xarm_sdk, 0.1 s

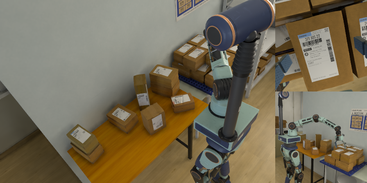R 417 -601 956, 18 -14 -97, 0 -99 15, 138. Base. Camera -332 771 2027, 60 -41 -68, -67 -72 -16
arm.set_servo_cartesian([417.4, -600.9, 956.3, 171.5, -10.2, 1.3])
arm.set_gripper_position(850)
base.move(0.0, 0.0, 0.0)

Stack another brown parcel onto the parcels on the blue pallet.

arm.set_servo_cartesian([421.9, -574.2, 984.3, 171.6, -9.7, 1.3])
